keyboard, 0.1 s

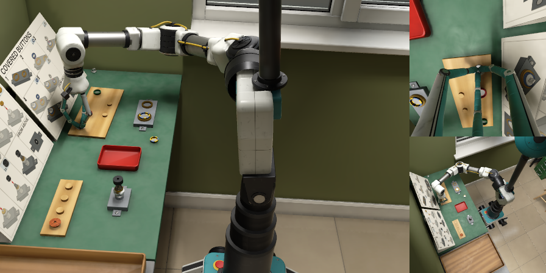R -382 1091 1426, 0 100 -1, -75 1 66, 3, tips 0 -7 199, 8 4 199, -7 4 199. Base. Camera 1120, 3 62 78, 100 -4 0

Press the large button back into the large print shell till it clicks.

> a1 r6 x3
